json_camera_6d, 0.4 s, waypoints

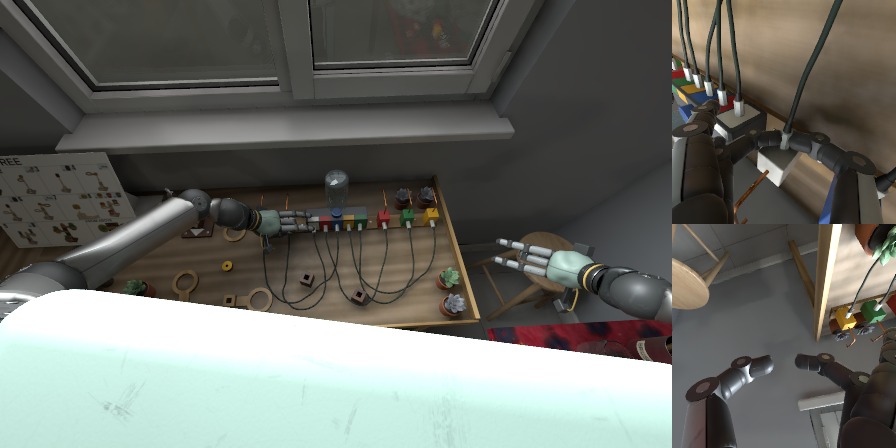R 504 78 665, -4 -18 98, -99 -14 -7, 21, tips 0 -20 129, 23 102 129, 0 19 130, -23 103 129. L -147 24 848, 55 22 81, -81 39 44, 5, tips 0 14 128, 23 -77 146, 0 -9 131, -23 -77 145. Base. Camera 1557, 0 -49 -87
{"right": {"position": [0.504, 0.078, 0.665], "rotation": [-0.149, 0.974, 0.172, -0.988, -0.139, -0.069], "gripper": 0.021, "thumb": [0.000, -0.020, 0.129], "index": [0.023, 0.102, 0.129], "middle": [0.000, 0.019, 0.130], "ring": [-0.023, 0.103, 0.129]}, "left": {"position": [-0.147, 0.024, 0.848], "rotation": [0.217, 0.896, -0.388, -0.809, 0.387, 0.443], "gripper": 0.005, "thumb": [0.000, 0.014, 0.128], "index": [0.023, -0.077, 0.146], "middle": [0.000, -0.009, 0.131], "ring": [-0.023, -0.077, 0.145]}, "base": [0.000, 0.000, 0.000]}

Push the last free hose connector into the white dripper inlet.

{"right": {"position": [0.504, 0.078, 0.665], "rotation": [-0.150, 0.974, 0.173, -0.988, -0.140, -0.071], "gripper": 0.021, "thumb": [0.000, -0.020, 0.129], "index": [0.023, 0.101, 0.130], "middle": [0.000, 0.019, 0.130], "ring": [-0.023, 0.103, 0.129]}, "left": {"position": [-0.147, 0.023, 0.848], "rotation": [0.221, 0.900, -0.376, -0.807, 0.385, 0.448], "gripper": 0.000, "thumb": [0.000, -0.004, 0.115], "index": [0.023, -0.077, 0.146], "middle": [0.000, 0.021, 0.104], "ring": [-0.023, -0.078, 0.145]}, "base": [0.000, 0.001, 0.000]}
